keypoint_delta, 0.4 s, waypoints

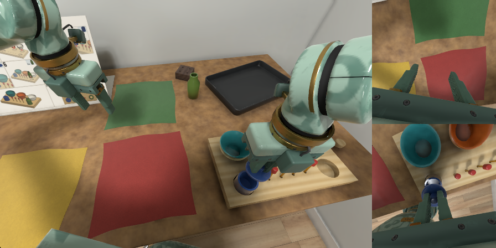R 156 303 129, 0 100 -1, 100 0 5, 15. L -227 276 276, 2 100 8, 98 -1 -21, 64. Base. Head 11 51. Camera 442, 0 78 62, 100 0 0

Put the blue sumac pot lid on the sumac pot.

R497516498503501500493501500 L500500500 B500500500
